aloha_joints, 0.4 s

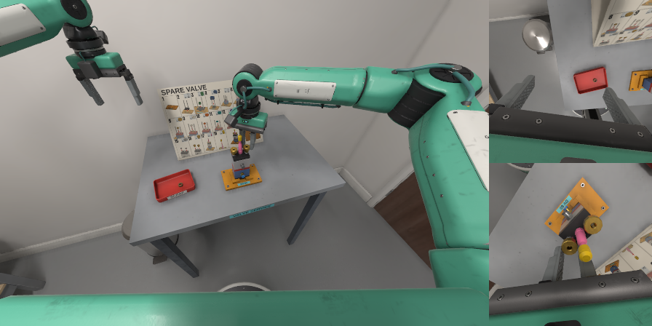R joints 104 20 -97 93 -77 87 -86, 577 -17 163, 0 0 -100, 36 93 0, 23. L joints 124 50 -109 83 110 -100 31, 625 378 302, 0 0 -100, 0 -100 0, 110. Torso joints 588. Camera 137 0 529, 69 -1 -72, -1 -100 0
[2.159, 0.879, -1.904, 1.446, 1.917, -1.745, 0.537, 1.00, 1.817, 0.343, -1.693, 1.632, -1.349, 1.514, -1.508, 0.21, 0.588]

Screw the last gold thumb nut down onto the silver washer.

[2.157, 0.881, -1.904, 1.449, 1.916, -1.742, 0.537, 1.00, 1.860, 0.346, -1.749, 1.651, -1.314, 1.467, -0.751, 0.15, 0.589]
